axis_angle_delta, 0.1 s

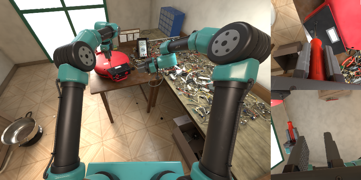R 642 -36 281, 8 92 -38, -100 9 0, 29. L 797 193 280, 2 -1 -100, 99 -15 2, 21. Camera 47 -1 739, 66 -1 -75, -1 -100 0

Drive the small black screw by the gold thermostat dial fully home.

right position: 0.1 0.0 0.0
left position: 0.2 -0.1 -1.6; rotation: 0.03 0.02 -1.00 18.6; gripper: 0.0
